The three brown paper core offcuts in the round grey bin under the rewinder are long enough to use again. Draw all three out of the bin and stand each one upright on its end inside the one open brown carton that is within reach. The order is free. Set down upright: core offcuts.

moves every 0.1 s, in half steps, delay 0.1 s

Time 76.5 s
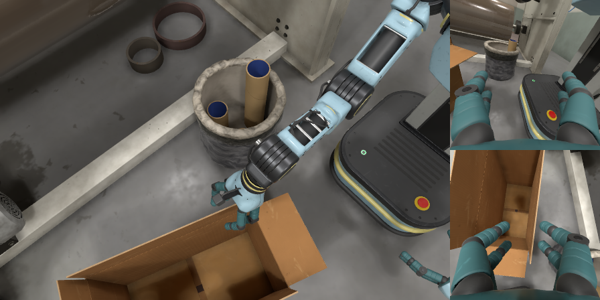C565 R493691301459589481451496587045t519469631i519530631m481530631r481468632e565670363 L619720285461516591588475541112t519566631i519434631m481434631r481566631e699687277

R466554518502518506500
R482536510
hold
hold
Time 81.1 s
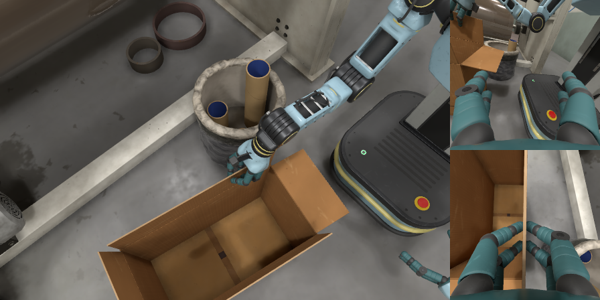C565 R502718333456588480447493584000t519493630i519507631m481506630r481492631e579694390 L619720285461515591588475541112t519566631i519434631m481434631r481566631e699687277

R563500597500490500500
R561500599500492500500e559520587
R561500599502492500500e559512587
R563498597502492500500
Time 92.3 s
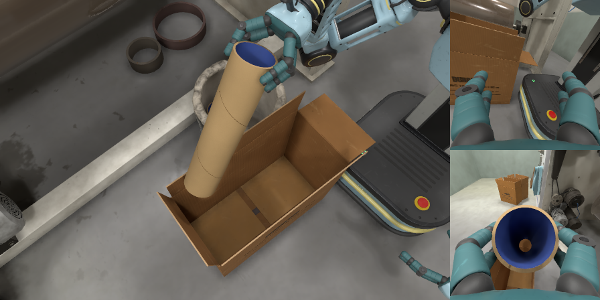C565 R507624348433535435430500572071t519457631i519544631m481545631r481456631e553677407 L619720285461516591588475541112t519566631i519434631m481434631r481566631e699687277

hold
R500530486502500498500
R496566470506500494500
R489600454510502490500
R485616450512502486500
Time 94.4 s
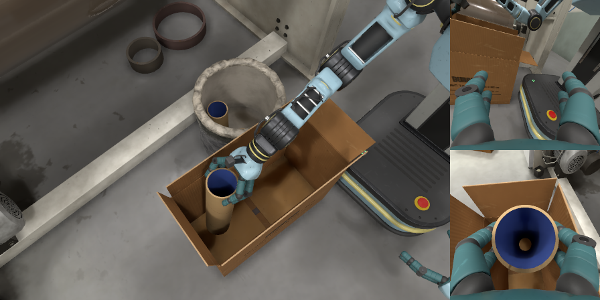C565 R490713320438570464450500586071t519457631i519544631m481545631r481456631e572692397 L619721285461516591588475541112t519566631i519434631m481434631r481566631e699687277

R476622484504514492500
R480610486502512494500
R486594492502510494500
R490578496
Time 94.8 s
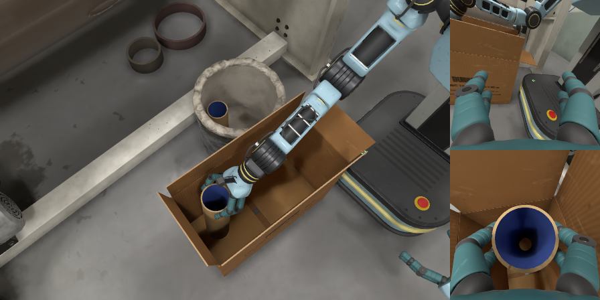C565 R485734317439573471457500590071t519457631i519544631m481545631r481456631e571690389 L619720285461516591588475541112t519566631i519434631m481434631r481566631e699687277

R494560498
R496544500500502498500t500509500i500486500m500485500r500514500
R498526500t500503500i500495500m500495500r500505500
Rt500499500i500501500m500501500r500499500
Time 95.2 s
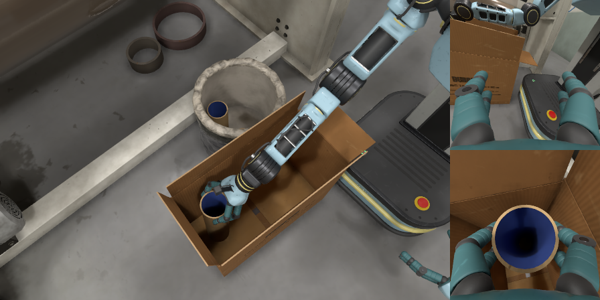C565 R484747316439575473459500591071t519457631i519544631m481545631r481456631e570687383 L619721285461516591588475541112t519566631i519434631m481434631r481566631e699687277

Rt500497500i500503500m500503500r500497500
Rt500495500i500505500m500505500r500495500
Rt500487500i500512500m500512500r500488500
Rt500486500i500513500m500510500r500490500
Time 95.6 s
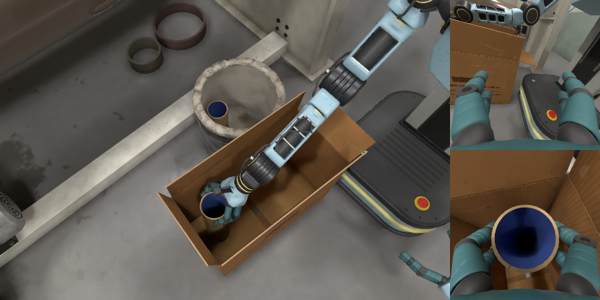C565 R484747316440575473459500591078t519453631i519548631m481548631r481453631e570687383 L619720285461516591588475541112t519566631i519434631m481434631r481566631e699687277

Rt500492500i500507500m500506500r500494500
Rt500499500
Ri500498500
Rt500502500
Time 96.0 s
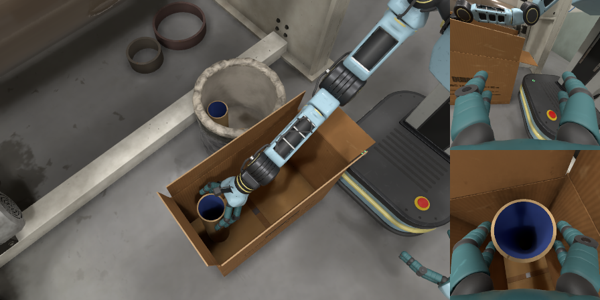C565 R484747316440575473459500591099t519442631i519557631m481557632r481444632e570687383 L619721285461516591588475541112t519566631i519434631m481434631r481566631e699687277

hold
hold
hold
hold
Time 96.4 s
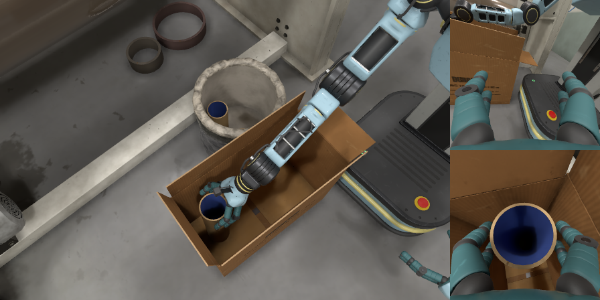C565 R484747316440575473459500591096t519444631i519556631m481556632r481444632e570687383 L619720285461516591588475541112t519566631i519434631m481434631r481566631e699687277

hold
R500498500
hold
hold
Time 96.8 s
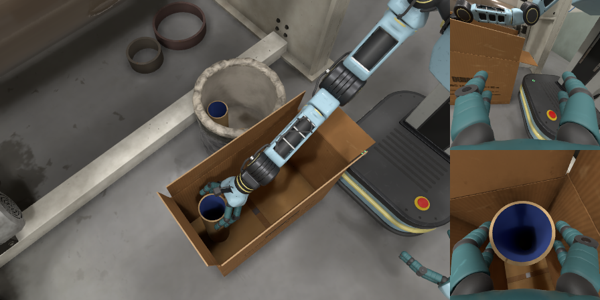C565 R484747316440575473459500591095t519444631i519556631m481556632r481444632e570687383 L619720285461516591588475541112t519566631i519434631m481434631r481566631e699687277

hold
hold
hold
hold
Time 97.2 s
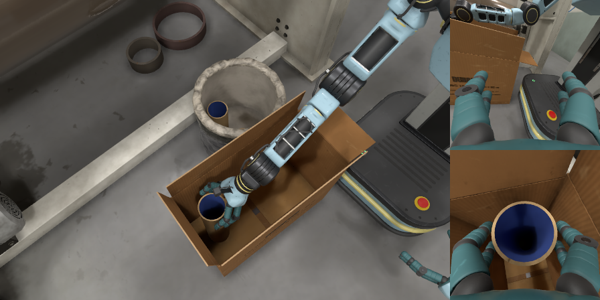C565 R484747316440575473459500591095t519444631i519556631m481556632r481444632e570687383 L619720285461516591588475541112t519566631i519434631m481434631r481566631e699687277

hold
hold
hold
hold
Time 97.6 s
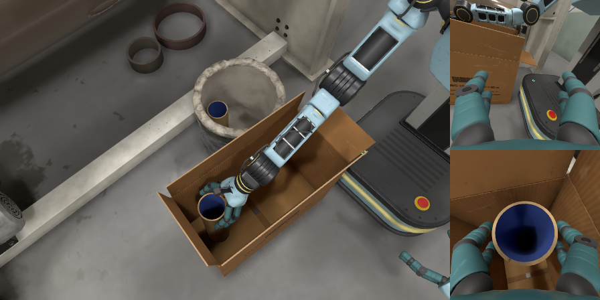C565 R484747316440575473459500591095t519444631i519556631m481556632r481444632e570687383 L619720285461516591588475541112t519566631i519434631m481434631r481566631e699687277

hold
R510458504
R518418506500502500500e512518530
R530382508500506500500e517522536
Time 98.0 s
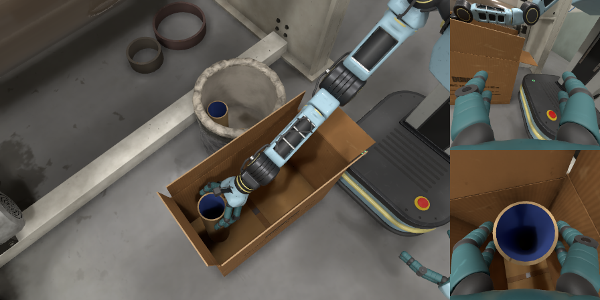C565 R484746316440575473459500591095t519444631i519556631m481556632r481444632e570687383 L619721285461516591588475541112t519566631i519434631m481434631r481566631e699687277

R538366509500508500500t500499500i500501500m500501500r500499500
R542358515502512500500
R544358525502516498500
R539362543500520496500
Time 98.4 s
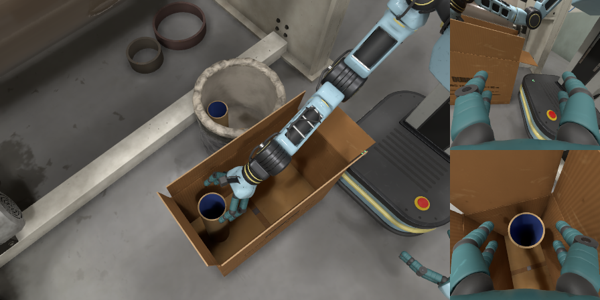C565 R489726317439575475463500593097t519443631i519556631m481557631r481444632e573691389 L619720285461515591588475541112t519566631i519434631m481434631r481566631e699687277

R531370564500522496500e500504514
R519388592500524496500e496504526
R510406612500524496500e493504538
R500428628500524494500
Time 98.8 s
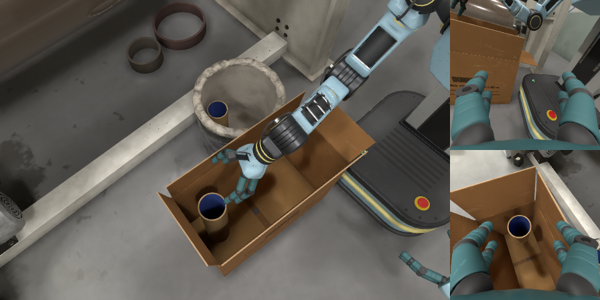C565 R494705326437576482473501596097t519443631i519557631m481557631r481443632e574692391 L619720285462515591588475541112t519566631i519434631m481434631r481566631e699687277

R494448640500526494500
R490470646500526494500
R488490650500526494500
R486510650500526494500e519510566
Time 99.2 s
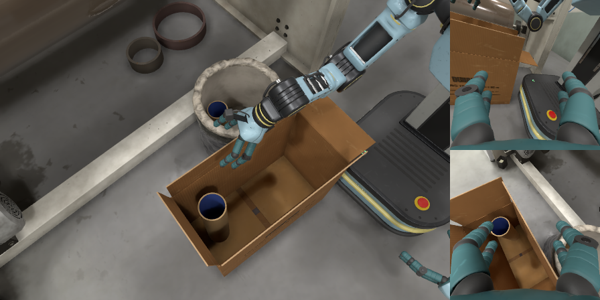C565 R493696351438578490488503599097t519443631i519557631m481557631r481443632e575694401 L619720285461515591588475541112t519566631i519434631m481434631r481566631e699687277

R486528650500524492500e525510568
R488544646500524492500e531510566
R490558640502524492500e535510560
R492570632502524492500
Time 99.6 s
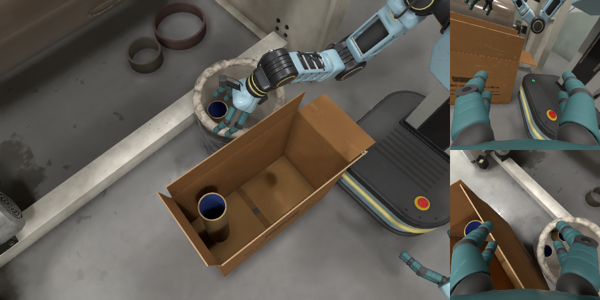C565 R491699371440580497499504600097t519443631i519557631m481557631r481443632e578695410 L619720285461516591588475541112t519566631i519434631m481434631r481566631e699687277

R494580628502522492500
R498590622502522490500
R500596618502520490500
R502602610502520492500e536502533
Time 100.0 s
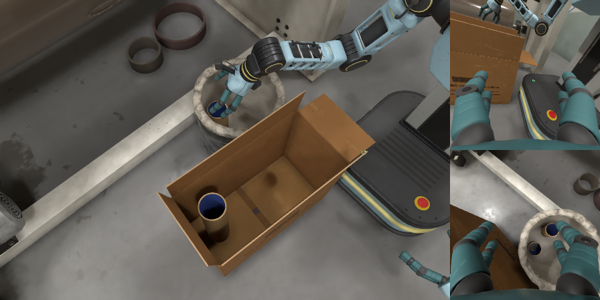C565 R489712392444583504512503599097t519443631i519557631m481557631r481443632e584697418 L619720285461516591588475541112t519566631i519434631m481434631r481566631e699687277

R504606608502518492500
R503610604502516492500
R505614598502514492500
R505620590500512492500
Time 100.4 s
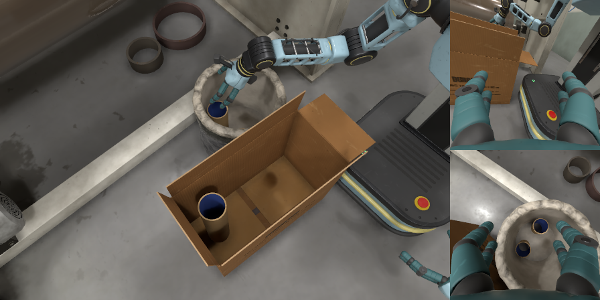C565 R489729410449586510522502598097t519443631i519557631m481557631r481443632e589697423 L619720285461516591588475541112t519566631i519434631m481434631r481566631e699687277

R505624580500512494500e504498512
R501626564500510494500
R499618546
R498584526
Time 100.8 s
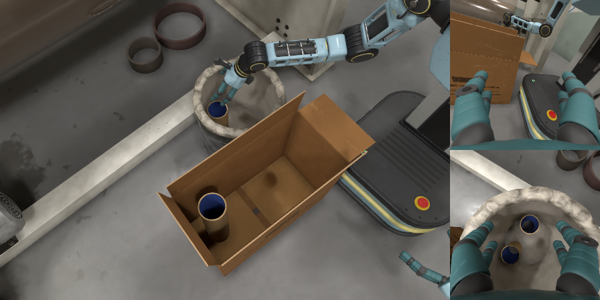C565 R489748423454588513528501596097t519443631i519557631m481557631r481443632e590697424 L619720285461516591588475541112t519566631i519434631m481434631r481566631e699687277

hold
R502516502
hold
hold
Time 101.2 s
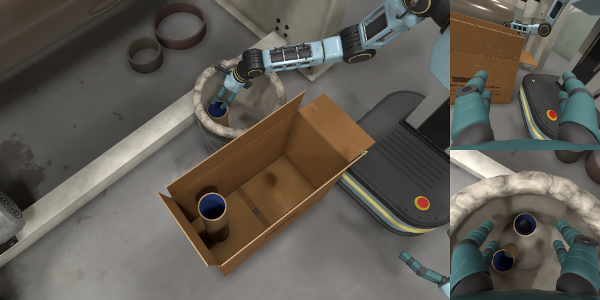C565 R489759427454588514529500596097t519443631i519557631m481557631r481443632e589697424 L619720285461516591588475541112t519566631i519434631m481434631r481566631e699687277

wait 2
R500500500
R500508500e498508502 L500508500e500506498
R500524500e498524502 L500524500e500522498
R500542500e498540500 L502544500e498540498
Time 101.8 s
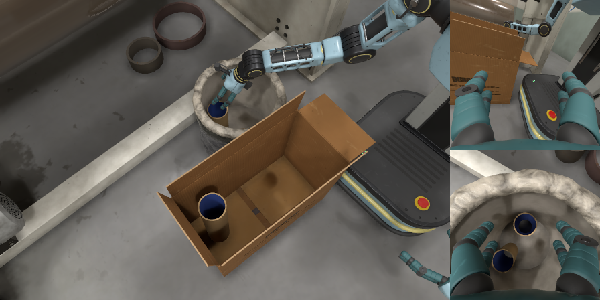C565 R489760427455588514529500596097t519443631i519557631m481557631r481443632e589697424 L619721285461516591588475541112t519566631i519434631m481434631r481566631e699687277

R500558500e498552498 L502560500e496552500
R500564500e498556498 L502564500e496558502
R500562500e498556498 L500562500e496558500
R502556500e500556500 L500556500e498556500
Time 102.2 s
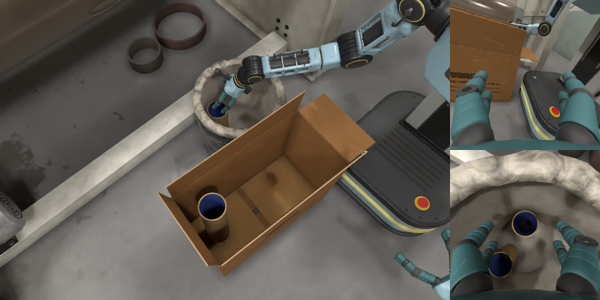C565 R489769427455588514529500596097t519443631i519557631m481557631r481443632e588706423 L619730285462515591588475541112t519566631i519434631m481434631r481566631e698697277

R502554500e500556500 L500554500e500556500
R502550500e500556500 L502552500e502556500
R500540500e502554502 L502542502e506552498
Le506534498
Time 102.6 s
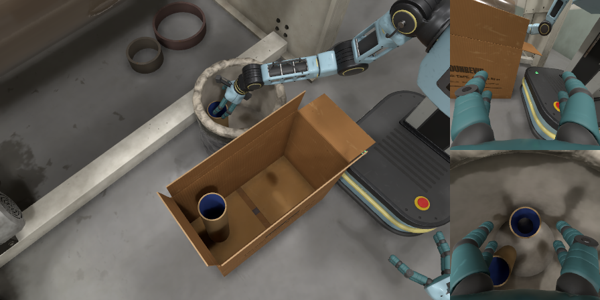C565 R489777427455588514529500596097t519443631i519557631m481557631r481443632e589713423 L619738285461516591588475541112t519566631i519434631m481434631r481566631e698703277

hold
L500502500
hold
L500500500
hold
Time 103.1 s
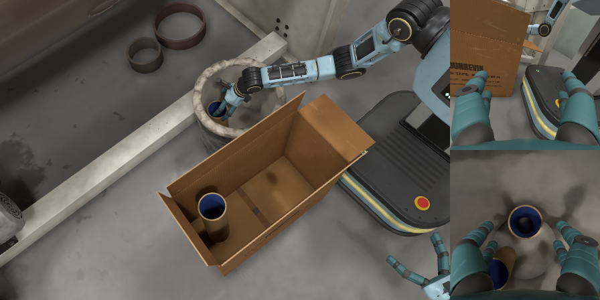C565 R489780427454588514529500596097t519443631i519557631m481557631r481443632e589717424 L619742285461516591588475541112t519566631i519434631m481434631r481566631e699708277

Rt500501500
R494520504t500502500i500497500m500498500r500502500
R480548508t500506501i500491501m500492501r500508501
R468576512t500502500i500498500m500498500r500502500
R462590515t500505501i500493501m500492501r500507501
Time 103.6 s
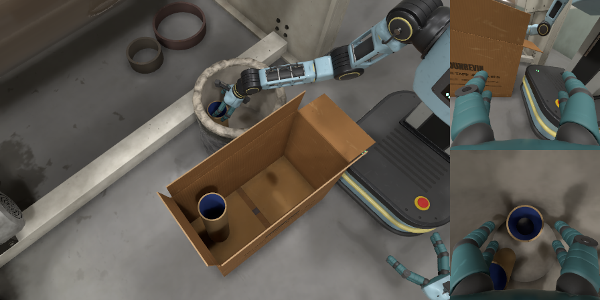C565 R486786428455588514529500596088t519447632i519552632m481553632r481447632e585717422 L619741285461516591588475541112t519566631i519434631m481434631r481566631e699708277

R468588512t500501500i500499500m500499500r500501500
R476576510t500499499i500502499m500501499r500498499
R486552506r500497499
hold
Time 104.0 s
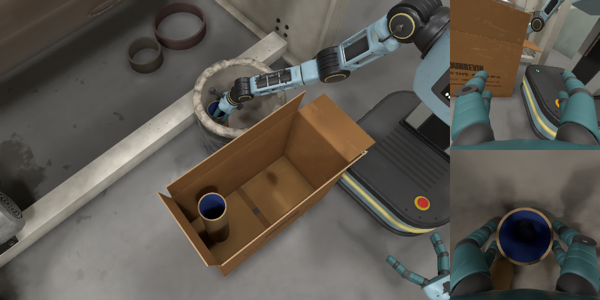C565 R482799429455588514529500596089t519447631i519552631m481553631r481447632e573713418 L619741285461516591588475541112t519566631i519434631m481434631r481566631e699708277

R498510502t500499500
Rt500502500i500499500m500499500
Rt500513500i500488500m500488500r500511500
hold
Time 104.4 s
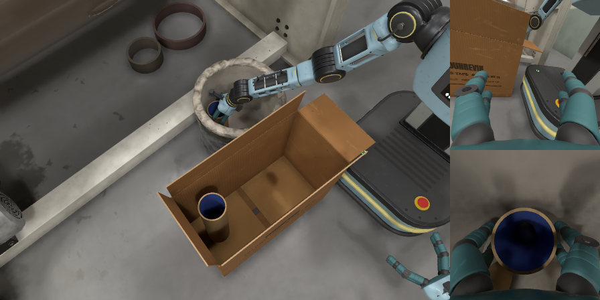C565 R481801430455588514529500596090t519447631i519553631m481553631r481446631e571712417 L619741285461516591588475541112t519566631i519434631m481434631r481566631e699708277

Rt500513500i500488500m500488500r500511500
Rt500501500i500499500m500499500r500499500
Rt500504500i500495500m500494500r500504500
Rt500508500i500489500m500487500r500511500
Rt500511500i500485500m500483500r500516500
hold
Rr500514500
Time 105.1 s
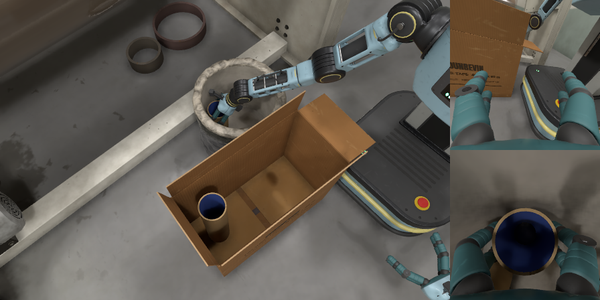C565 R481801430455588514529500596070t519457631i519543631m481545631r481455631e571712417 L619741285461516591588475541112t519566631i519434631m481434631r481566631e699708277

hold
Ri500488500
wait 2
R510470498
R520440494500498502500
R536404491500494504500
R548384489502490506500e611528548
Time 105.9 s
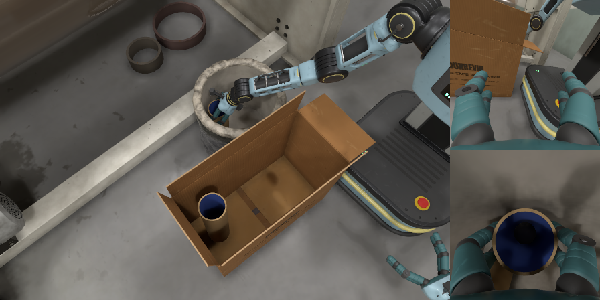C565 R483796429454588514529500596069t519457631i519543631m481545631r481455631e579715420 L619741285462516591588475541112t519566631i519434631m481434631r481566631e699708277

R558372487502486508500
R560368485502486512500
R560366481502484514500
R558366477504484516500e589496535
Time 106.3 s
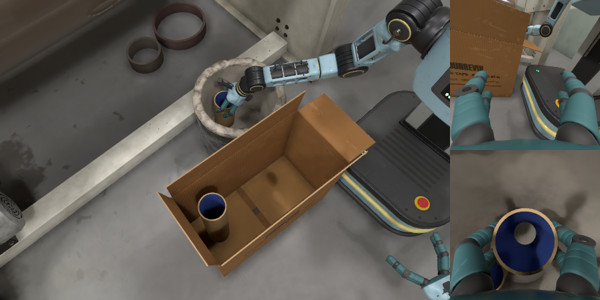C565 R490778428450586512523500597069t519457631i519543631m481545631r481455631e593718426 L619741285462516591588475541112t519566631i519434631m481434631r481566631e699708277

R552366473504486520500e580492531
R546366467504486522500e572490523
R537366461502488526500e562490513
R529366456504490530500e552494503
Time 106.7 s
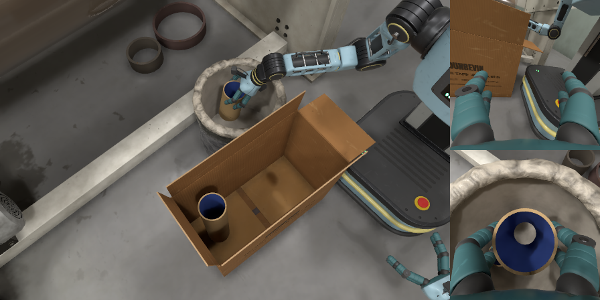C565 R500754423439579509514500599069t519457631i519543631m481545631r481455631e609716432 L619741285461516591588475541112t519566631i519434631m481434631r481566631e699708277

R517368448504492534500e538498493
R507370440505494538500e524504484
R495372434505496540500e510510474
R489376428503498542500e496514466
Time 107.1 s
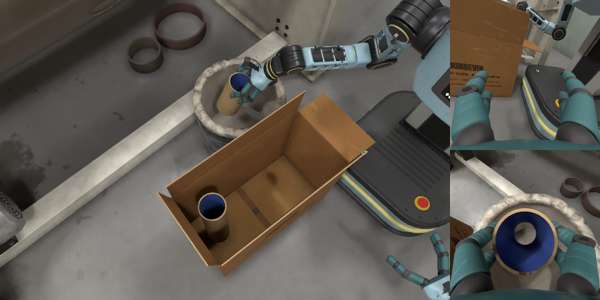C565 R502736416427568508510499599069t519457631i519543631m481545631r481455631e614716432 L619742285462516591588475541112t519566631i519434631m481434631r481566631e699708277

R483380422503500542500e483518458
R481384418503502540500e471518450
R479388414505502538500e461518445
R481390410505500536500e453516443
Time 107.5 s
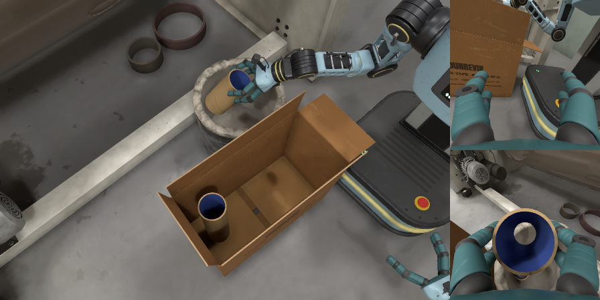C565 R500716403414550509510500600069t519457631i519543631m481545631r481455631e612719425 L619742285461516591588475541112t519566631i519434631m481434631r481566631e699708277

R485394404504498532500e447514441
R491396402502498528500e443510437
R499400398500496522500e439506435
R507402396500494516500e437500431
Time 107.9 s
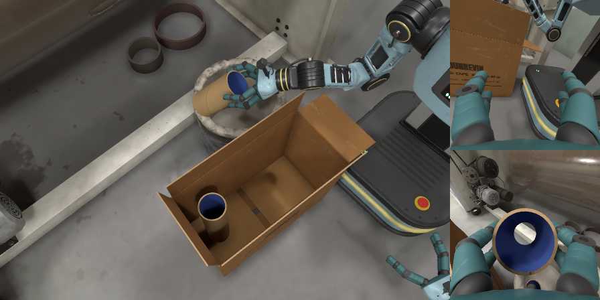C565 R497696386406532510510499599069t519457631i519543631m481545631r481455631e601722412 L619742285461516591588475541112t519566631i519434631m481434631r481566631e699708277

R516406392500490510500e435496425
R524410392500488504500e437490417
R534418387500484496500e439484411
R540426385498482490500e445476403
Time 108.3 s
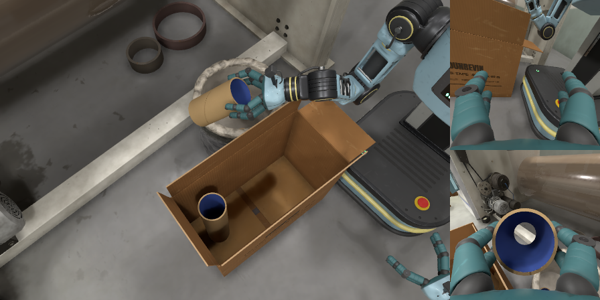C565 R499683371404528506507500600069t519457631i519543631m481545631r481455631e594721403 L619742285462516591588475541112t519566631i519434631m481434631r481566631e699708277

R544436381500480484500e453468397
R548448377500478480500e460462395
R548464379500476476500e473460402
R544480389500476476500
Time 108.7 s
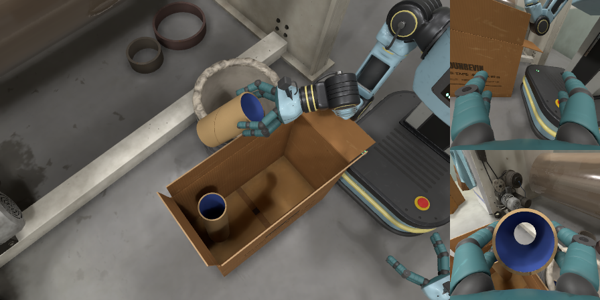C565 R506673352406535497497500600069t519457631i519543631m481545631r481455631e586716386 L619742285462516591588475541112t519566631i519434631m481434631r481566631e699708277

R531490424502482482500
hold
hold
hold
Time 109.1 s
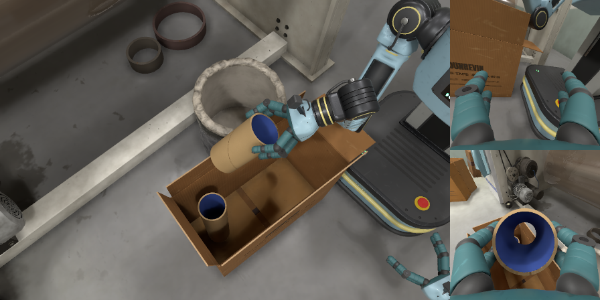C565 R512670337411544488487499599069t519457631i519543631m481545631r481455631e584711375 L619742285461516591588475541112t519566631i519434631m481434631r481566631e699708277

hold
hold
R500498502498500500500
R500504500498498498500
R496530496502496486500
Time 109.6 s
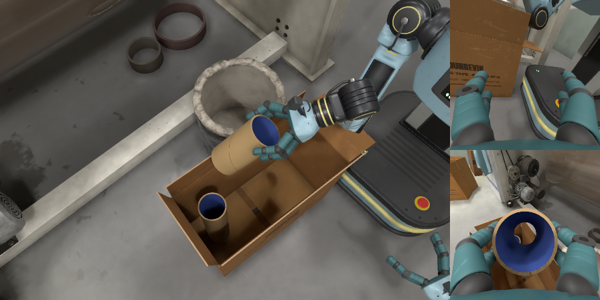C565 R512670337412545487486500599069t519457631i519543631m481545631r481455631e584711375 L619742285461516591588475541112t519566631i519434631m481434631r481566631e699708277

R490562492504492472500
R486590486507490460500
R484610484507488454500
R484622486507488454500e510504498
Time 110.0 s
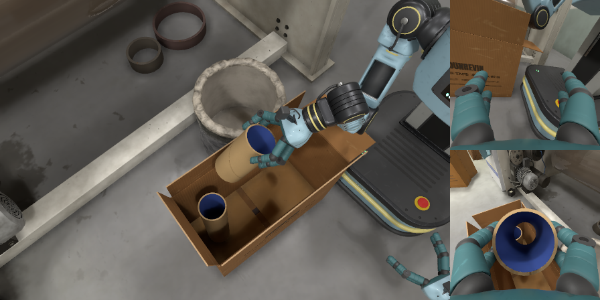C565 R510683335422561485481500598069t519457631i519543631m481545631r481455631e586711373 L619742285461516591588475541112t519566631i519434631m481434631r481566631e699708277

R484632486507488454500e510506504
R486638488507490458500e510508510
R486640488507492464500e510510512
R488642492508492468500e512512516
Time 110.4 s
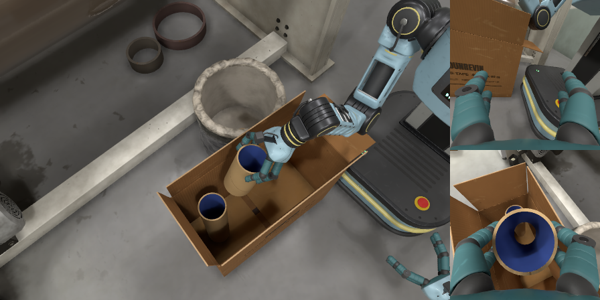C565 R508702332438577484475500597069t519457631i519543631m481545631r481455631e587712374 L619742285461516591588475541112t519566631i519434631m481434631r481566631e699708277

R488644494508492472500e512512518
R490644496506494478500e512512520
R492644496506494482500
R492644498504496486500
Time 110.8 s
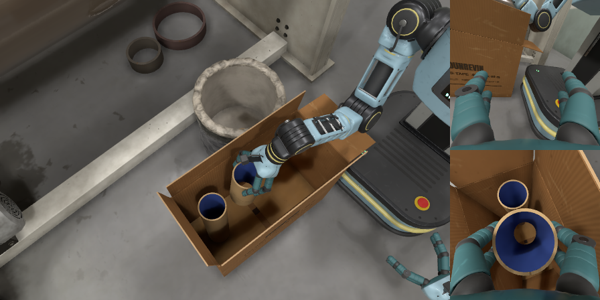C565 R506729331452587486471500596069t519457631i519543631m481545631r481455631e590714377 L619742285461516591588475541112t519566631i519434631m481434631r481566631e699708277

R494644500502498488500
R494644502502498492500
R496644502500498494500
R496644504
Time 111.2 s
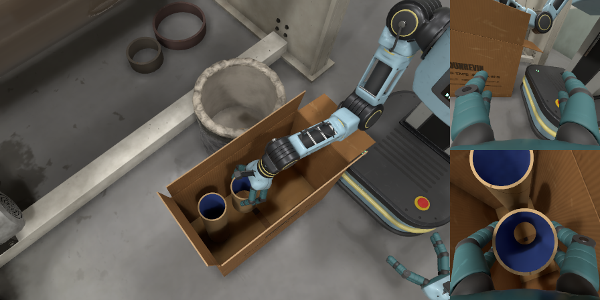C565 R505750331458590487470500595069t519457631i519543631m481545631r481455631e591716379 L619742285461516591588475541112t519566631i519434631m481434631r481566631e699708277

R498644504
R498644504498500504500e488504516
R498642506e480500512
R498634506498502506500e474496506
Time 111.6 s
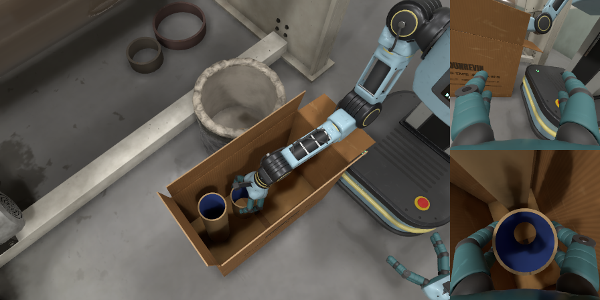C565 R505774331458590487470500595069t519457631i519543631m481545631r481455631e590716382 L619742285461516591588475541112t519566631i519434631m481434631r481566631e699708277

R500622506498502506500
R500604504498502506500
R500588504498500506500
R500566502
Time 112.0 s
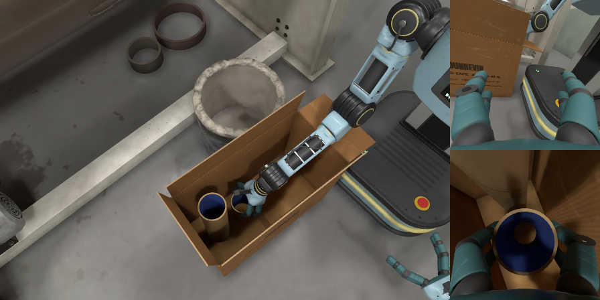C565 R505794332456589487471500596069t519457631i519543631m481545631r481455631e586715382 L619742285461516591588475541112t519566631i519434631m481434631r481566631e699708277

R500546502t500507500i501491500m501489500r501510500
R500526500t500502500i500497500m500496500r500503500
R500512500t500499500i500501500m500501500r500499500
Rt500497500i500503500m500503500r500497500
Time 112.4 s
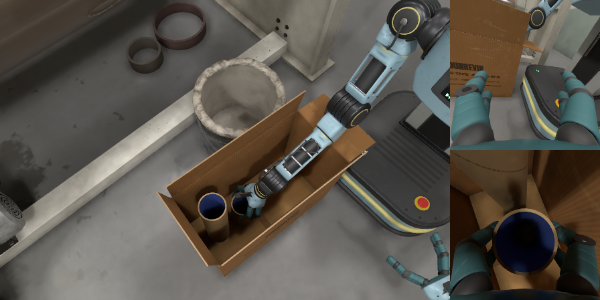C565 R505802332455588486471500596071t519456631i519544631m481546631r481454631e580712380 L619742285461516591588475541112t519566631i519434631m481434631r481566631e699708277

Rt500495500i500505500m500505500r500495500
Rt500486500i500513500m500513500r500487500
Rt500487500i500513500m500510500r500489500
Rt500492500i500508500m500505500r500495500
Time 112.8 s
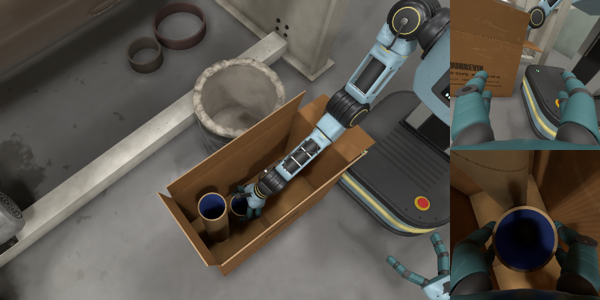C565 R505802332455588486471500596088t519447631i519551631m481554631r481446632e580712380 L619742285461516591588475541112t519566631i519434631m481434631r481566631e699708277

Rt500499500
hold
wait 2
R504460500
R506418498502500500500
